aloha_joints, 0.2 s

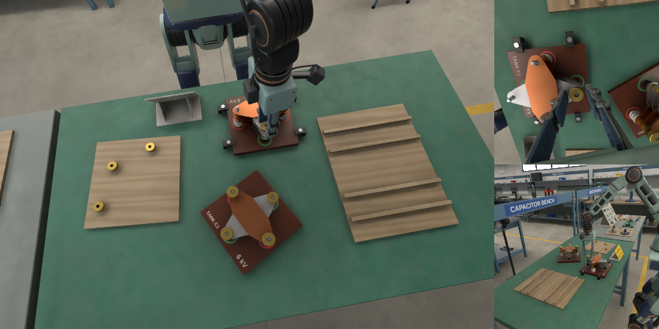R joints 1 33 18 106 -14 44 -74, 497 115 105, 0 0 -100, 99 16 0, 37. Torso joints 393. Base. Camera 766 32 602, -33 3 -94, 17 98 -3
[0.010, 0.568, 0.321, 1.844, -0.253, 0.765, -1.289, 0.27, 0.393, 0.000, 0.000, 0.000]

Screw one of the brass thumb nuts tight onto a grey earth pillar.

[0.108, 0.589, 0.448, 1.846, -0.351, 0.780, -1.717, 0.27, 0.393, 0.000, 0.000, 0.000]
